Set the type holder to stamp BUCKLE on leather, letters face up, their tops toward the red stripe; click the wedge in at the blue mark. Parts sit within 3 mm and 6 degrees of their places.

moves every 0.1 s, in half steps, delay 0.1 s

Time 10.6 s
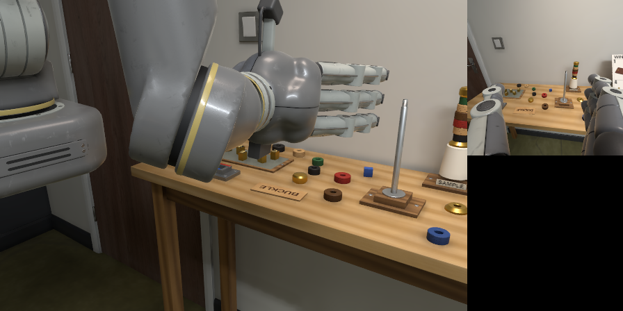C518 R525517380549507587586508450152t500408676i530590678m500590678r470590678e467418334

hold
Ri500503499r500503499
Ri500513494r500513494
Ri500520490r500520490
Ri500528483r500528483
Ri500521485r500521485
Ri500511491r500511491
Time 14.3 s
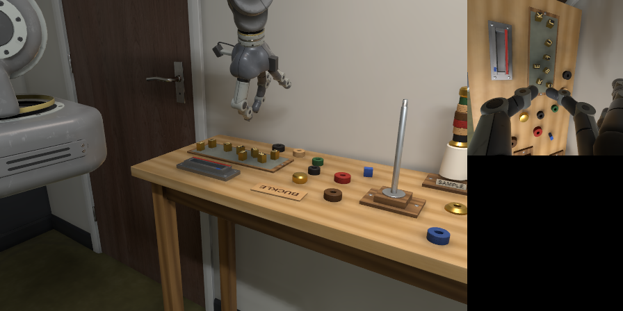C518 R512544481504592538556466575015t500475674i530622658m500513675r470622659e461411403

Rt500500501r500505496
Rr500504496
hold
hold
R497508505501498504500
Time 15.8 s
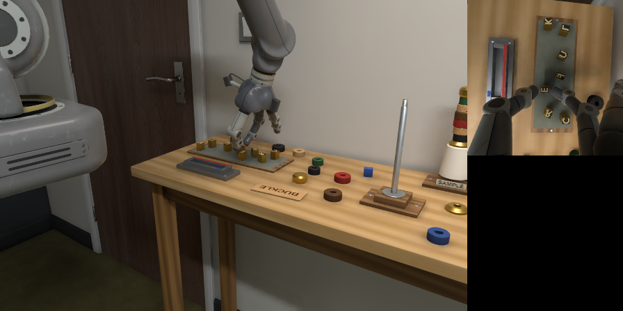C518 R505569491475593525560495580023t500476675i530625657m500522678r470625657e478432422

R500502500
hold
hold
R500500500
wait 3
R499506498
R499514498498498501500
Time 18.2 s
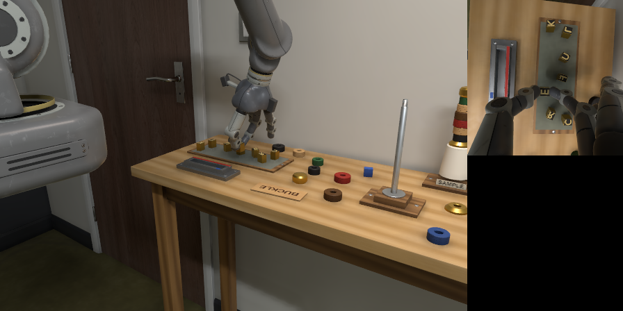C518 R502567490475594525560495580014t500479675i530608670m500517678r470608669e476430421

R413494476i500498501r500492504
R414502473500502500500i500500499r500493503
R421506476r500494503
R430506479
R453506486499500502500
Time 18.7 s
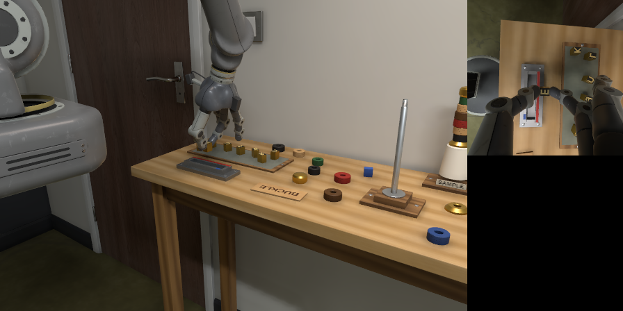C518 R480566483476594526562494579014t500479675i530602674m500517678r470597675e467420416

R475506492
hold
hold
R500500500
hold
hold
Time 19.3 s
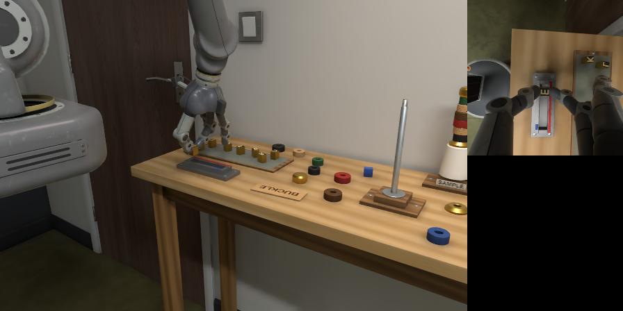C518 R473567481475593525562495579014t500479675i530602674m500517678r470595676e466419416

hold
hold
R500506500
R502512501500502500500
R502516501
R500518500
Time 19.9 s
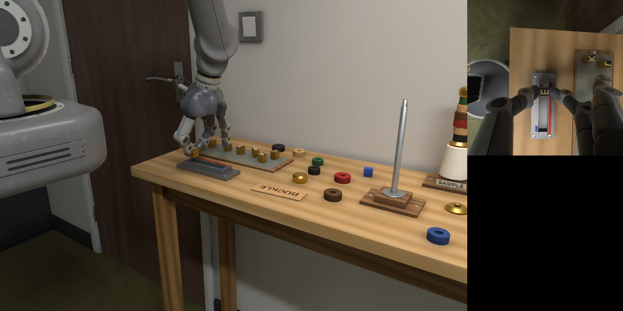C518 R473569481475593526562495578014t500479675i530602674m500517678r470595676e467420416

R500516500
R500512500
R498508501501500498500
R498504501
R497502503
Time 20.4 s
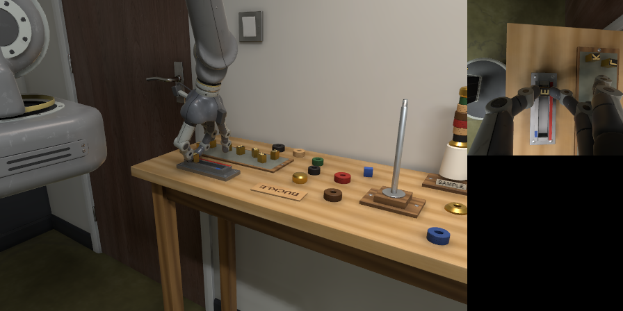C518 R473573481476594526562494578014t500479675i530602674m500517678r470595676e469423418

Rt500508498i500505497m500487495
R498502501t500503499i500502499m500496498
Rt500499500i500501500m500501500
Rt500498499i500499500m500502500
Rt500497499m500503500
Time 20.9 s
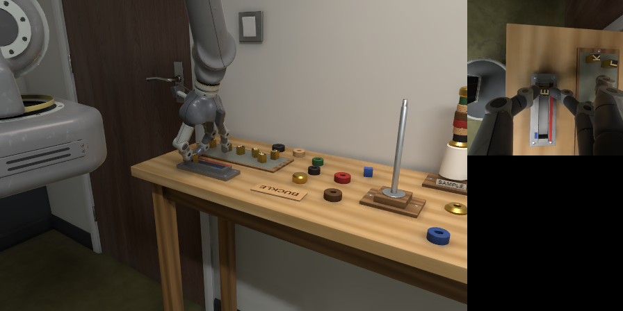C518 R472573482476594526562494578017t500478676i530602674m500518677r470595676e469423418

Rt500497500i500498502m500504501
R500502500t500497500i500501500m500506501r500505497
Rt500499500m500506501
Ri500503499m500507501
R500498500t500503501i500520485m500500501r500527482
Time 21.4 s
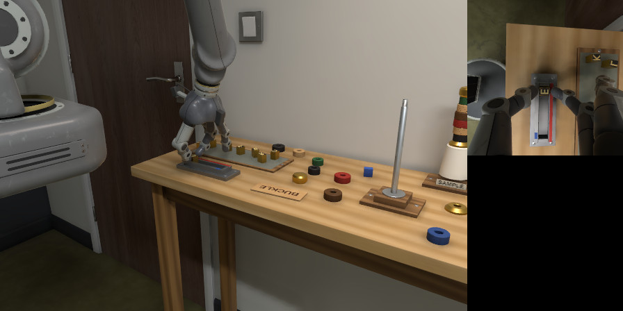C518 R472573482476594526562494578025t500474675i530603674m500523678r470599674e469423418

R500484500t500501500i500521484m500496499r500525484
R500470500t500504499i500515488m500489497r500514490
R501460504502498499500t500501500i500510491m500497499r500506495
R501458510505490495500t500505499i500504496m500494498r500500499
R506474530518472481500t500501500i500507494m500501501r500505495
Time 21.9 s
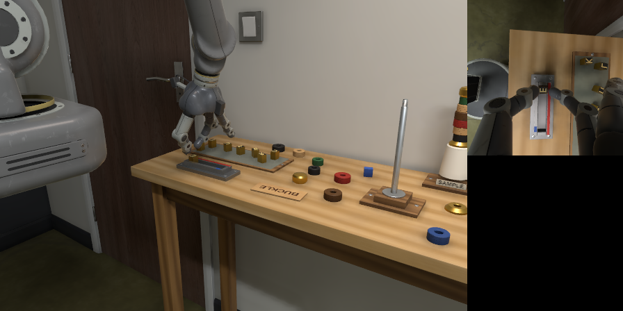C518 R473566482477593527561492579017t500477675i530618663m500517676r470620661e466419416

R511492549527452468500t500504499i500504497m500494499r500501499
R515500564527440455500t500499501i500506494m500504502r500503498
R516500574525434446500
R513498573516434442500r500501499
R512498569505436443500e447506556
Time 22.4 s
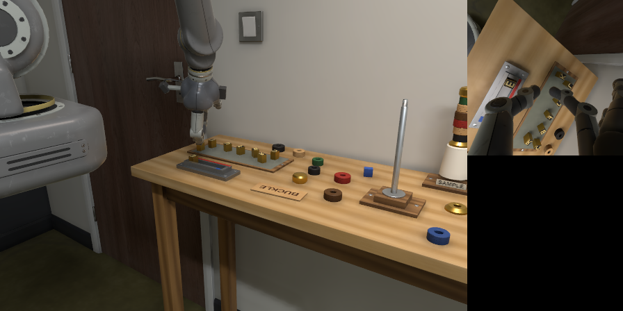C518 R477564498495592540505461592017t500478676i530623658m500519678r470625657e466419415

R511502565497444449500e436510563
R511504555491452457500e432514564
R509506549487458460500e433516559
R508510547484460463500e439524558
R510514547481462468500e447530556
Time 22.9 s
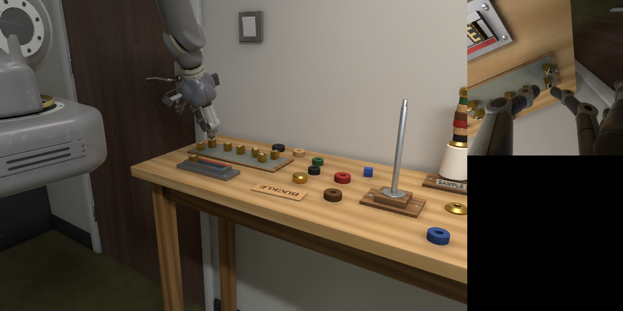C518 R480565514515592536446477581018t500478676i530624657m500520678r470625657e452423430

R510516537483470476500
R505516519490484486500
R502512506496494493500
R501506502
hold
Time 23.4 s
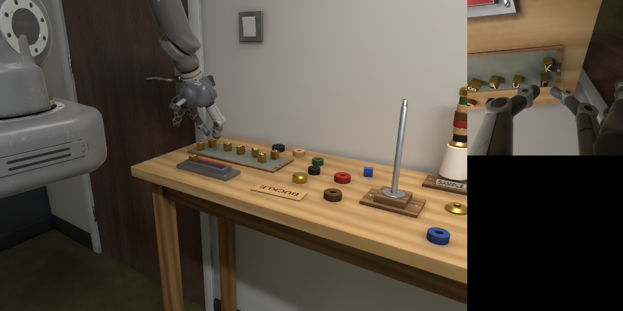C518 R481569521523593530428495570018t500478676i530624657m500520678r470625657e444429440

hold
R499502498
hold
R500500500
hold
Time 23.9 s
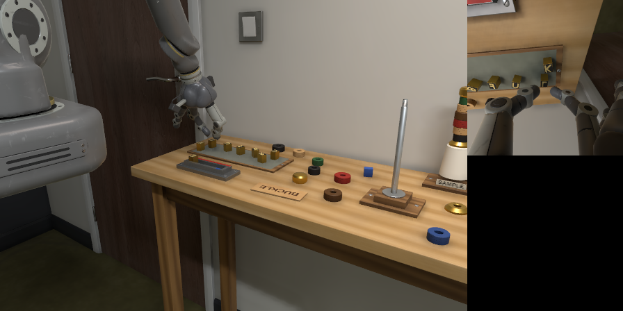C518 R481569521523593530429495570018t500478676i530624657m500520678r470625657e443429441

hold
R500502500
R502508499500502500500
R504514499500504500500
R502518499
R500520500t500504500m500496500
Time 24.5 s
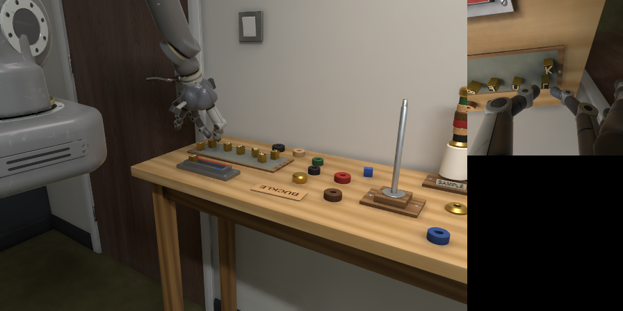C518 R482572521523593530430495571018t500478676i530624657m500520678r470625657e443430442

R500516500t500505500m500495500
R502510499t500505500m500495500
R501506498t500501500m500499500
Rt500504498i500499501m500493497r500498502
Rt500508497i500496503m500486494r500493506
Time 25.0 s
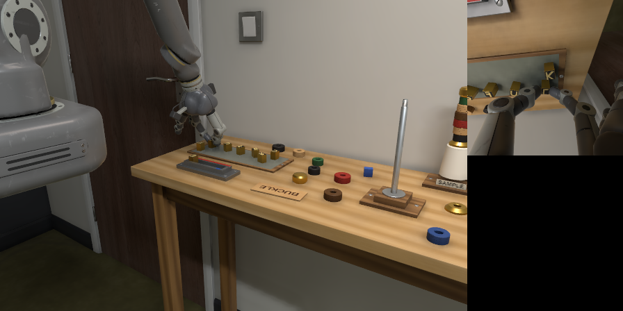C518 R482575521523593530430495571013t500481676i530624657m500518679r470625657e443433444

R500500500t500511495i500493506m500482492r500493506
R500498500t500510496i500492506r500492506
R500486500t500511496i500492506m500483493r500492506
R500474500i500492506r500492506
R502462499i500492505r500492505
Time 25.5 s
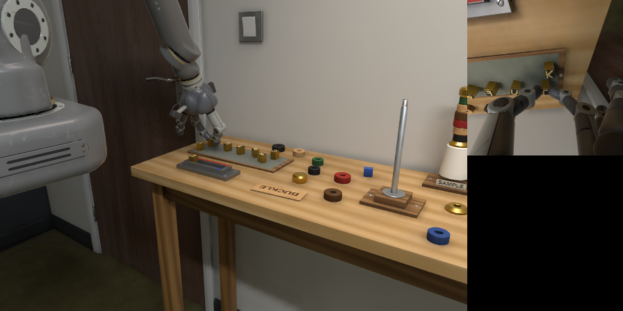C518 R482573521523593530430495571010t500482675i530615664m500516678r470614666e443432443

R505458503t500510496i500492505r500492505
R507470502i500492505r500492505
R509486504i500494504r500492505
R514498505500498500500i500494504r500493504
R514506505i500493504
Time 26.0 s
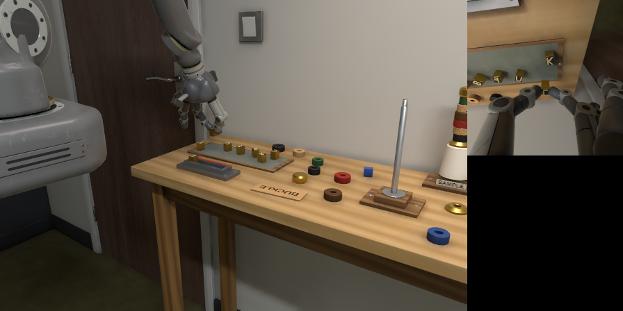C518 R484566522523593530430495571010t500482675i530604671m500516678r470602673e444428439

R507508502i500493504
R502508501i500494503r500498501
R502512499
R502516499
R500522500
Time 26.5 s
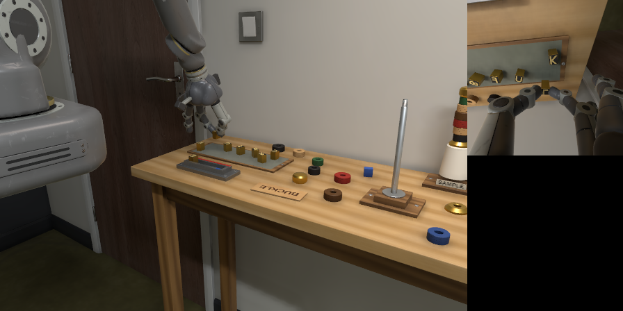C518 R485569522523593530429495570010t500482675i530596676m500516678r470598675e446430440

R500524500
R500522500
R500516500t500508497m500487495
R499510498t500503499m500495498
R500504500t500499500m500501500
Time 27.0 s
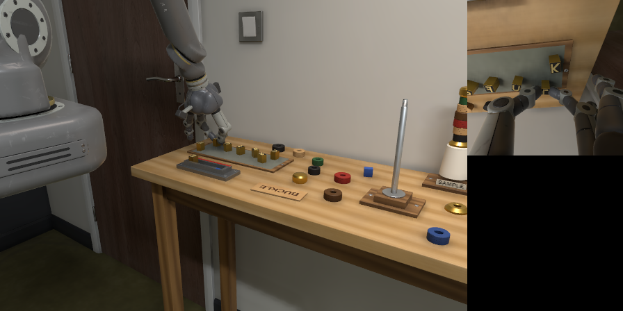C518 R485574522523593530429495571011t500482675i530595676m500516678r470598676e446433443

Rt500498500m500502500
R500500500t500497500m500503500
Rt500496500m500503500
hold
Rt500497500i500513493m500502500r500512493
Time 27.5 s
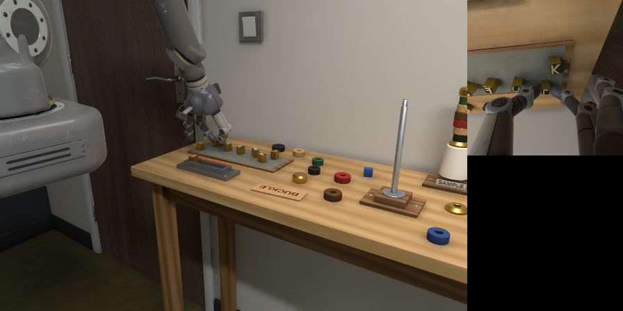C518 R485575522523593530429495570018t500478676i530595676m500520678r470598676e446434444

Ri500520489r500516490
R500496500i500520488m500501500r500516490
R500480500t500499500i500516489r500515489
R500464500i500510492r500512491
R499454498503502503500i500507494r500508493
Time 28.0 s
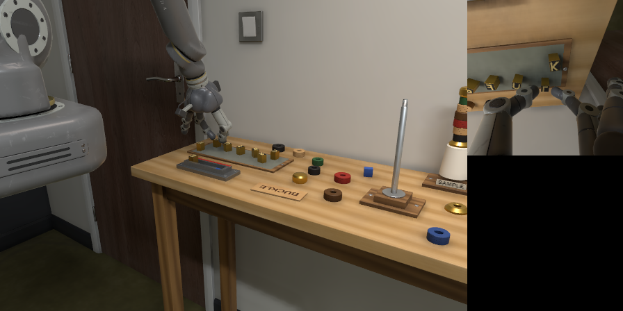C518 R485572522523592530429495570022t500476676i530619662m500522678r470618663e446433443

R501452498506510509500r500504496
R503468497514530521500r500501499
R503490497524550535500i500501499r500503497
R504500499525564547500r500503497
R506500498521570556500r500505496
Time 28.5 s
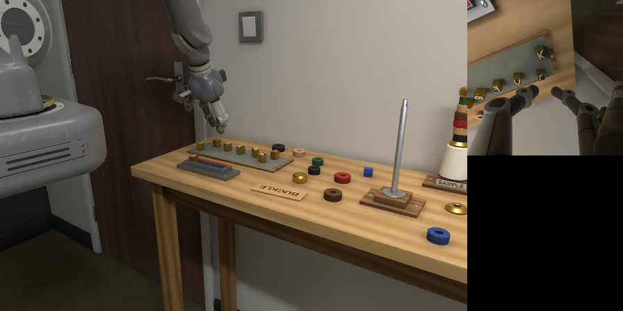C518 R485564522515592537455472585023t500476676i530624657m500522678r470621661e452427434

R506500498512574561500r500503497
R506500498503576565500
R504506501495576566500r500505496
R507510502485574562500r500503497
R503514503478562551500
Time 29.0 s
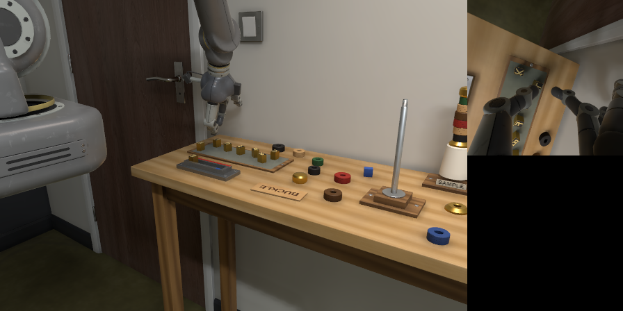C518 R486564522490592539542468585023t500476676i530624657m500522678r470621661e471431427

R501516504479548537500r500505496
R501516502485530523500r500505496
R502516499492514510500
R501512498497504503500r500503497
R500506500
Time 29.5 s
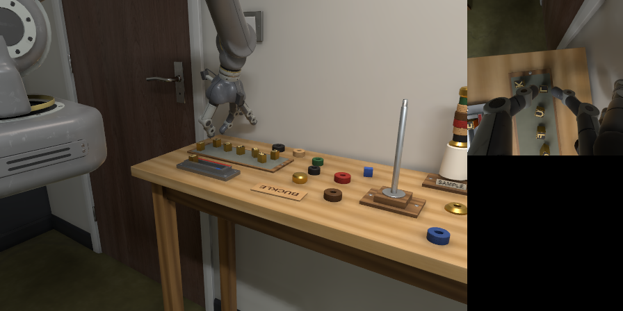C518 R487569522478592531573495568023t500476676i530624657m500522678r470624658e473438433

R500502500500500500500
hold
hold
R500500500
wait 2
R498508501500498500500
R498516499500496500500
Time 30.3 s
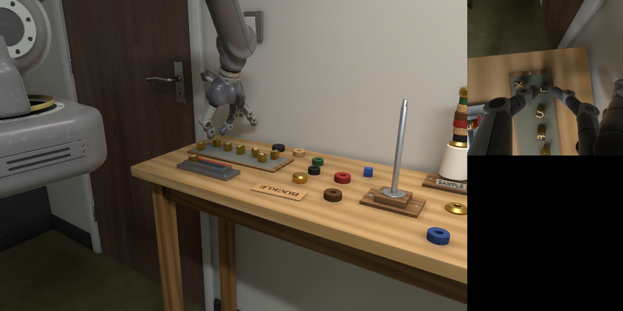C518 R487569522478593531573495568023t500476676i530624657m500522678r470625657e473439433

R498520499
R499520498t500504500m500496500
R500516500t500505500m500495500
R500510500m500495500
R500506500t500500501m500499500
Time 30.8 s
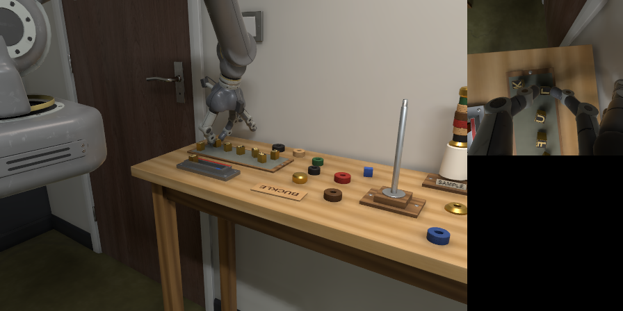C518 R486574522477593530572495569018t500478676i530624657m500520678r470625657e475442435

Rt500504498i500498502m500493497r500498502
Rt500508497i500493506m500486495r500493506
Rt500511495m500482493r500493506
R500498500i500492506m500483493r500492506
R500486500t500511496i500492506m500483493r500492506
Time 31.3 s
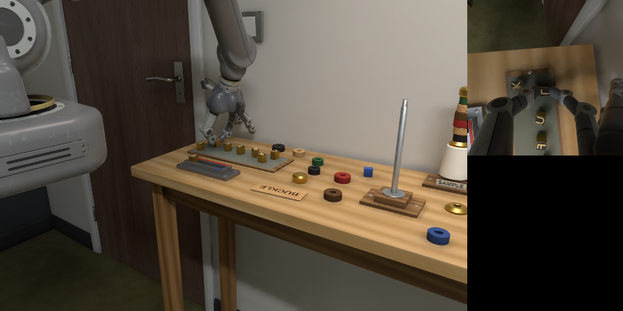C518 R486575522477593530572495569015t500479676i530619662m500517678r470620661e475442435

R499474498i500492506r500492506
R497462488i500492505r500492505
R493456473500498500500i500492505r500492505
R488466445500494500500i500492505r500492505
R483482420500492500500i500492505r500492505
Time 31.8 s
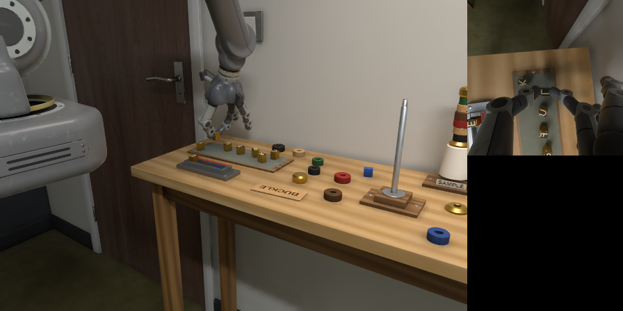C518 R486567519478593531572494570014t500480675i530607670m500517678r470607670e473436431

R479494406498492501500r500492504
R478498402499492502500
R478502402499490502500
R479504406498490501500t500511496r500496501
R480504418500492500500
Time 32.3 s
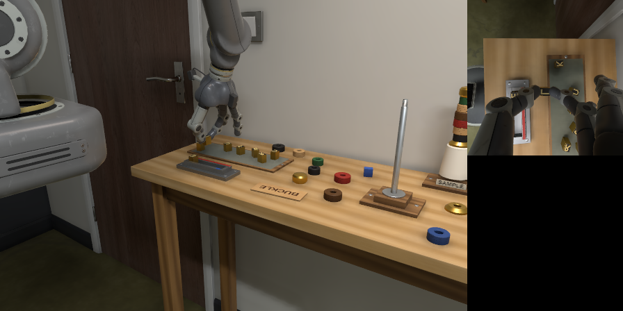C518 R480565494475593529566494575014t500480675i530600675m500517678r470597675e474425416

R484506434500494500500
R491508459499496502500
R495506481
R498504494
R499502498
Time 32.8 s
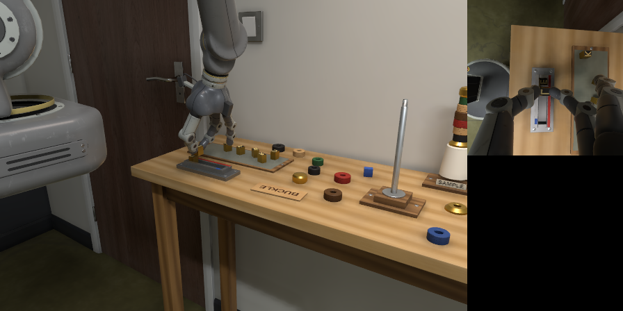C518 R476567479474592528562494578014t500480675i530600675m500517678r470594676e475421407

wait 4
R500500500
hold
hold
R500506500
R500512500
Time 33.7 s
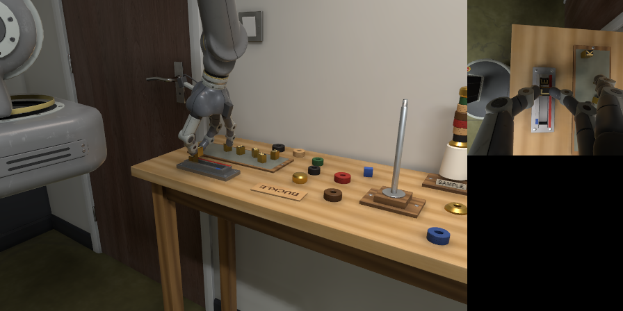C518 R476567479473592527562495578014t500480675i530599675m500517678r470594676e476421408

R501516502
R501516502
R500516500499502498500
R499514498
R498508501500500500500
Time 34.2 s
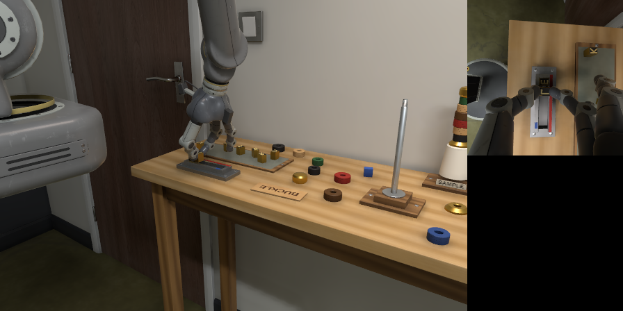C518 R476571479474593527563495578014t500480675i530599675m500517678r470594676e478424410

R497504503
hold
R496500501t500508497m500487495
R496502501t500503499m500496499
Rt500499500m500501500
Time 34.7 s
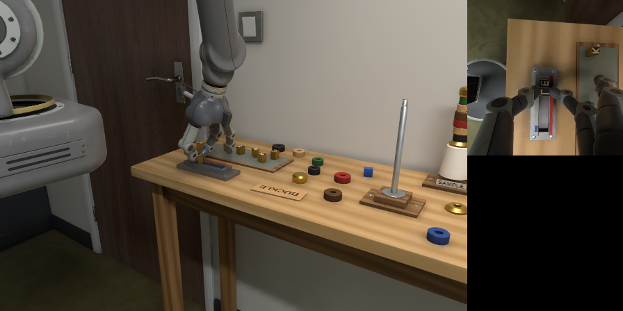C518 R476573479474593527563495578014t500480675i530599675m500517678r470594676e478425410

Rt500498500m500502500
Rt500497500m500503500
R500502500t500497500m500504500
Rt500497500i500503498m500505501r500504498
Rt500499500m500505501
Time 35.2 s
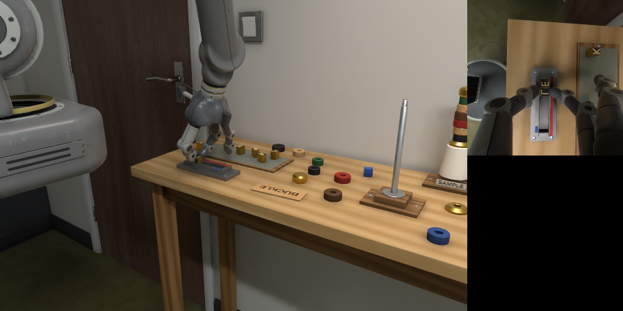C518 R475573479474593527563495578020t500476676i530599675m500519677r470594676e478425410

Rm500505501
Rm500505501
R500490500t500499500i500511493m500501500r500514493
R501476502i500516489r500518490
R500468506i500516489r500516490
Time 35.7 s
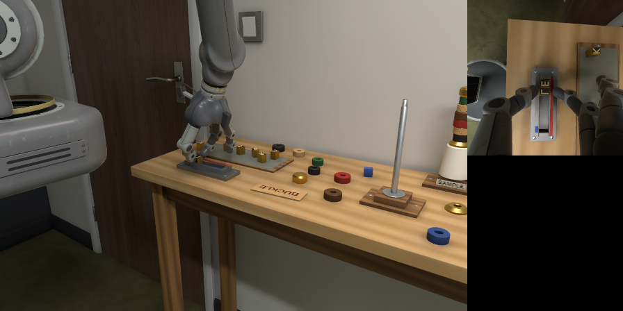C518 R475572479474593527563495578027t500475676i530604672m500525678r470601673e478424410

R498470517500498500500i500512491r500514490
R499482550500496500500i500508494r500510492
R499492581498496501500r500507494
R497502596498494499500i500502498
R496506600499494498500r500502498
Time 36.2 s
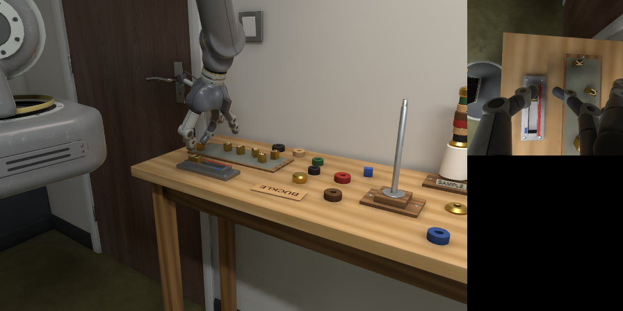C518 R475566490473593526561495579027t500474676i530624658m500525678r470622659e473424415

R496508594499496498500i500502498
R497508583501496498500i500504496
R498508556
R499508527
R503504510502500499500
